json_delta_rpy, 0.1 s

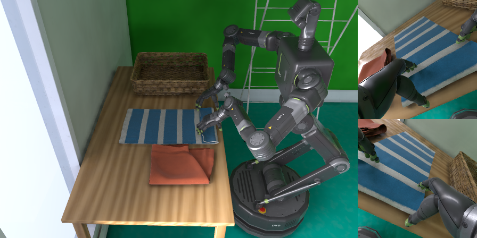R 424 -112 34, -3 16 -99, 100 0 -3, 96, tips 15 -11 123, 21 105 125, 4 105 126, -13 106 122, -28 104 103. L 424 71 34, -3 -15 -99, -100 0 3, 96, tips 15 11 123, 21 -105 124, 4 -106 126, -13 -105 122, -27 -102 104. Base. Camera 563 1306 1080, 2 -78 -62, -100 -2 0

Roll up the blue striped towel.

{"right": {"position": {"x": -0.5, "y": 0.7, "z": -2.6}, "rotation": {"roll": 0.0, "pitch": -0.7, "yaw": 0.2}}, "left": {"position": {"x": -0.3, "y": -0.2, "z": -3.0}, "rotation": {"roll": 0.0, "pitch": -0.1, "yaw": 0.2}}}
